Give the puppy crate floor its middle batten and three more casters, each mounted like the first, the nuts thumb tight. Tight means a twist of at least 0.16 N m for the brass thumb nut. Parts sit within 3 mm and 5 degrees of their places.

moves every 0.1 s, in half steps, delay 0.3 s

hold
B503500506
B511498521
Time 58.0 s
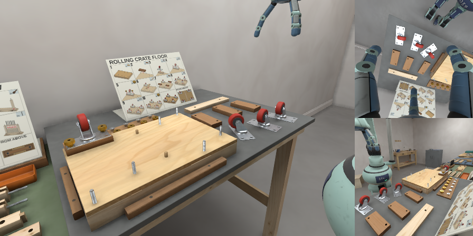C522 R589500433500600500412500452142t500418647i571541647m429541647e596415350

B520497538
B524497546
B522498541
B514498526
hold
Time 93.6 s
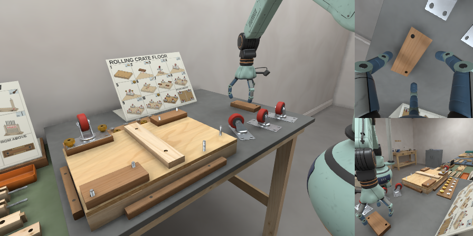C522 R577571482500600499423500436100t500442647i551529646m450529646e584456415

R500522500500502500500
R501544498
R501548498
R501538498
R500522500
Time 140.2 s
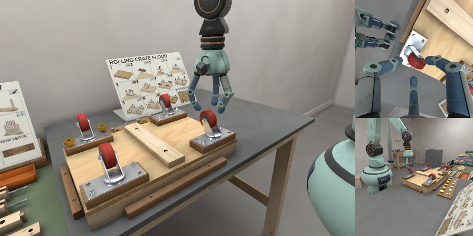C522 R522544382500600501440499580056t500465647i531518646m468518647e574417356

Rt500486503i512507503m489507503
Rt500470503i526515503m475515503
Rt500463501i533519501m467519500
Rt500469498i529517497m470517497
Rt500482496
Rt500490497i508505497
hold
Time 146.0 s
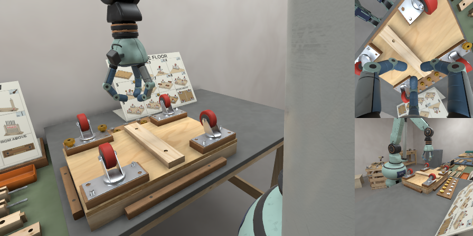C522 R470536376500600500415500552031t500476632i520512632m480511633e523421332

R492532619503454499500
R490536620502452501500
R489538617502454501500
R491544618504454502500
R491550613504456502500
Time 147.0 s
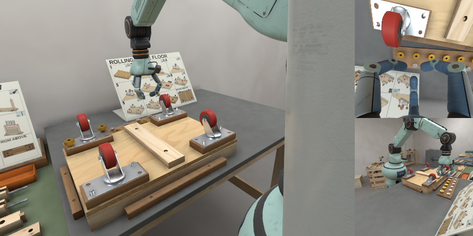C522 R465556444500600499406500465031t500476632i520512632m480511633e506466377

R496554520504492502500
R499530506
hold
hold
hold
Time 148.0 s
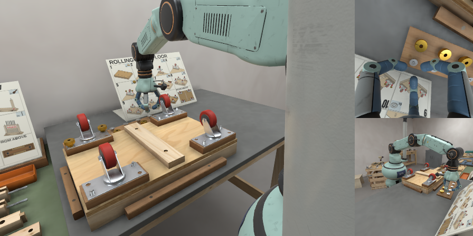C522 R464575458500600500415500447031t500476632i520512632m480511633e504490384

R500506500
hold
hold
Rt500505500i496497500m504498500
hold
Rm505498500
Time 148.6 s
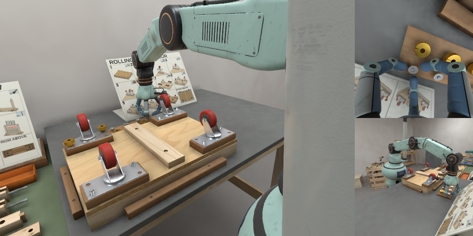C522 R464582458500600500415500448031t500476632i520512632m480511633e504494385

Rt500504500i496498500m505498500
Ri496498500m504498500
Rt500503500i496498500m504497500
Rt500504500i496498500m504497500
Rt500499500i500499500m501499500
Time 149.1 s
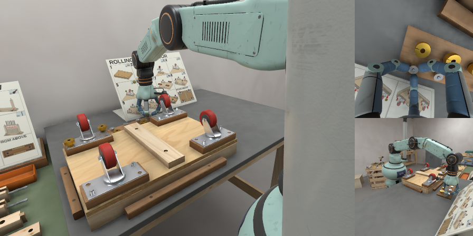C522 R464582458500600500415500448018t500483633i515509632m486509633e504494385

Rt500501498i497498497m503498497
Rt500501498m504498496
Rt500503498i496498498m504498497
hold
R500496500
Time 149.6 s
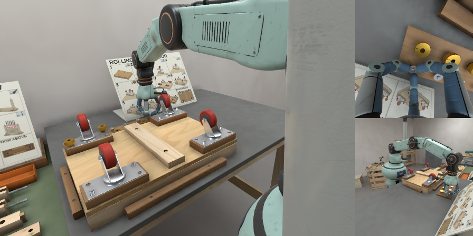C522 R464581458500600500415500448015t500483632i513507632m487507632e504494385

R500488500
R500482500t500503499
R500478500
R503464499
R509446496500498500500
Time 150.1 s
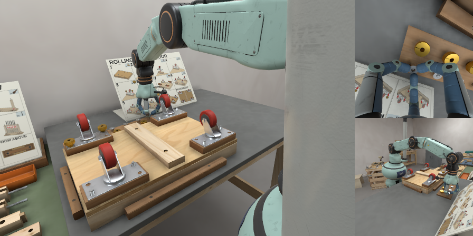C522 R464579458500600500415500448014t500483632i513507633m488507632e504493385

R521424486500496500500
R537408477498494499500
R553402470498492499500
R565410460498492499500
R578424453498490499500i496498497m502498499
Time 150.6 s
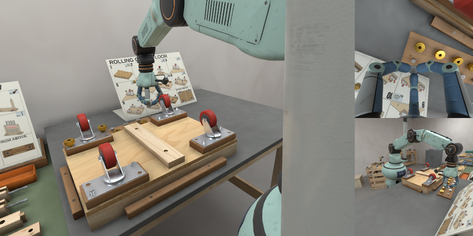C522 R467565456500600500416500446014t500484633i513507633m488507632e506481383

R588442447498486499500
R585484448498488499500
R571534457498490499500
R544562474498492499500
R520558488
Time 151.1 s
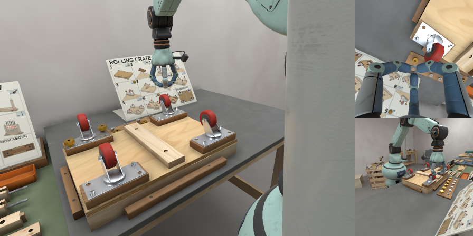C522 R490546442500600501422500437014t500484633i513507632m488507632e520446370

R507540495
hold
R500502500
hold
hold
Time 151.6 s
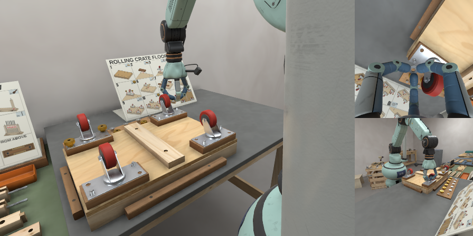C522 R496558438500600500424500435014t500484633i513507632m488507632e521447371

R498516499
R499530497
R499534497
R498528499
R498516499
hold
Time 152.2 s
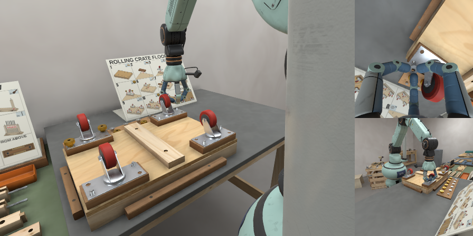C522 R496562438500600500424500435014t500484633i513507632m488507632e520449373

hold
hold
R500502500
R500506500
R500508500
R502508501
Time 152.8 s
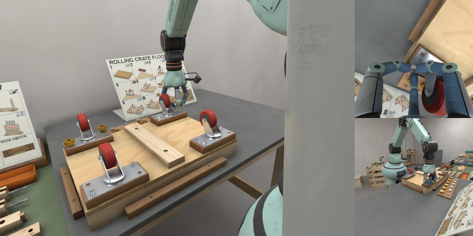C522 R496565438500600500424500435014t500484633i513507632m488507632e520450373

R502508501
hold
hold
hold
R500502500t500503498i496497498m502497499
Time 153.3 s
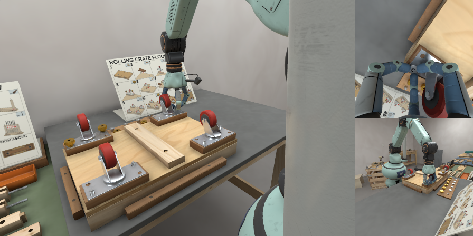C522 R496567438500600500424500435014t500484633i513507632m488508632e520451374

R500506500
hold
hold
hold
Rt500502499i498498499m501499500
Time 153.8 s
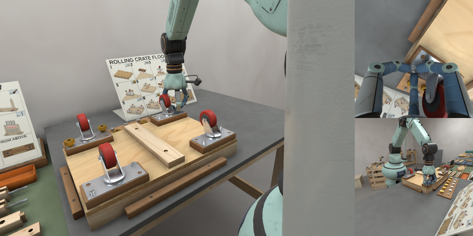C522 R496567438500600500424500435014t500484633i513507632m488507633e519451374

Rt500501500i500500499m501500500
Rt500498500i502501500m498501500
Rt500495500i504502500m496502500
Rt500492500i507504500m491505499
Rt500494500m493504500
Rt500497500
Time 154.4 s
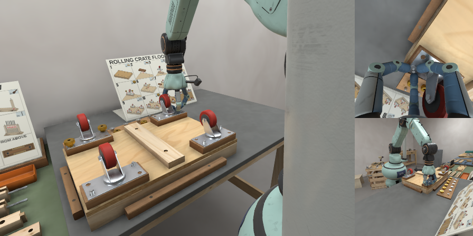C522 R496567438500600500424500435016t500483633i513508632m487508633e519451374

hold
hold
hold
R500490500
R500472500
R497448501
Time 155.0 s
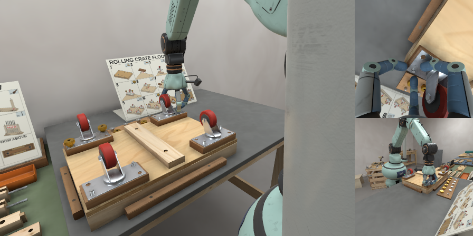C522 R496567438500600500424500435031t500476633i520511632m480512633e519451374

R492426502
R472416505500504500500
R441422511500506500500
R413452521500508500500
R398506524500510500500
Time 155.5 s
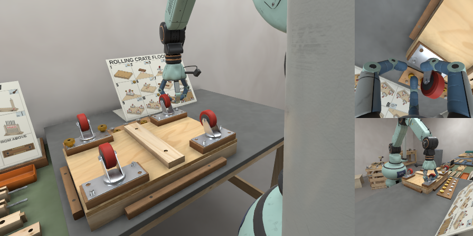C522 R494554438500600500424500435031t500476633i520511632m480512633e520445369

R394550524499512502500
R399574523499512502500
R412584520502510501500
R422590517502508501500
R440582515501506503500
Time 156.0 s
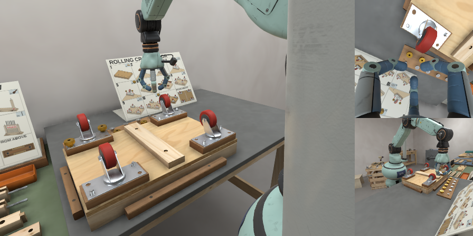C522 R469552444500600500418500443031t500476633i520511632m480512633e507461375

R463566510501504503500
R482544504
hold
R499504502
hold
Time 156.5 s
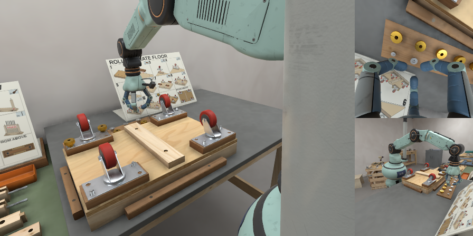C522 R453572448500600500415500448031t500476633i520511632m480512633e499483379

hold
hold
R500518500
R500536500499500497500
R500538500
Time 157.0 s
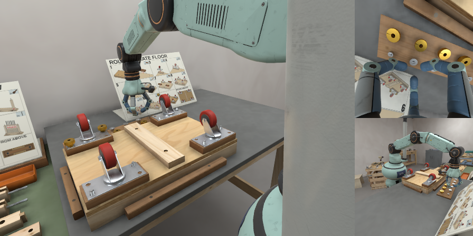C522 R453573448500600500415500448031t500476633i520511632m480512633e499483379

R500532500
R500516500
hold
R500500500
hold
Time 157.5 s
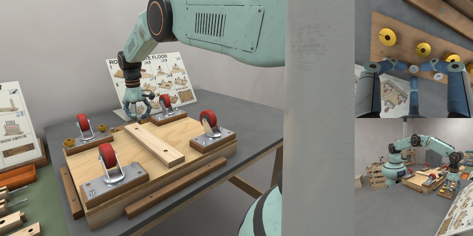C522 R453582448501600500415501448031t500476633i520511632m480512633e498490380

Rt500506500i496498500m505497500
hold
hold
Rt500504500i496498500m505497499
Rt500503500i496498500m505497500
Rt500503500i496498500
